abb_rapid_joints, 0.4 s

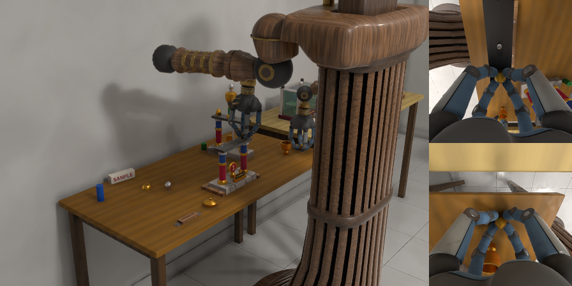R joints 92 80 -126 112 65 -62 -106, 431 -537 738, 0 0 -100, -71 70 0, 24, tips 0 -21 179, 21 0 179, 0 23 179, -22 1 178. L joints 12 89 -105 119 83 -82 -28, 446 -74 936, 1 9 -100, 72 69 7, 21, tips 0 20 178, 21 -1 179, -2 -20 179, -20 1 177. Torso joints 353. Base. Camera -878 1619 1713, 62 -70 -36, -75 -66 -1
T_ROB_R: MoveAbsJ [91.8,80.3,-125.5,112.2,64.8,-62.1,-105.5], vmax, fine, tool0;
T_ROB_R: g_MoveTo 23.5;
T_ROB_R: Set_thumb [0.0,-20.5,178.7];
T_ROB_R: Set_index [21.4,0.0,178.9];
T_ROB_R: Set_middle [-0.1,22.6,178.5];
T_ROB_R: Set_ring [-21.9,0.6,178.5];
T_ROB_L: MoveAbsJ [12.3,89.3,-105.0,119.4,82.9,-82.5,-28.1], vmax, fine, tool0;
T_ROB_L: g_MoveTo 20.6;
T_ROB_L: Set_thumb [0.0,20.2,178.0];
T_ROB_L: Set_index [21.0,-0.7,178.8];
T_ROB_L: Set_middle [-1.5,-20.1,178.7];
T_ROB_L: Set_ring [-19.9,0.7,177.3];
Set_torso [353.3];
Set_base [0.0,0.0,0.0];

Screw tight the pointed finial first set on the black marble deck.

T_ROB_R: MoveAbsJ [91.9,80.3,-125.5,112.3,64.8,-62.1,-105.5], vmax, fine, tool0;
T_ROB_R: g_MoveTo 8.7;
T_ROB_R: Set_thumb [0.0,-17.0,177.0];
T_ROB_R: Set_index [17.3,0.4,176.9];
T_ROB_R: Set_middle [0.0,17.3,176.0];
T_ROB_R: Set_ring [-18.4,0.2,177.1];
T_ROB_L: MoveAbsJ [12.1,89.0,-105.4,118.9,82.9,-82.5,-29.5], vmax, fine, tool0;
T_ROB_L: g_MoveTo 5.6;
T_ROB_L: Set_thumb [-1.0,-3.8,164.1];
T_ROB_L: Set_index [-14.9,7.6,153.9];
T_ROB_L: Set_middle [7.8,15.9,153.7];
T_ROB_L: Set_ring [10.3,-8.7,158.3];
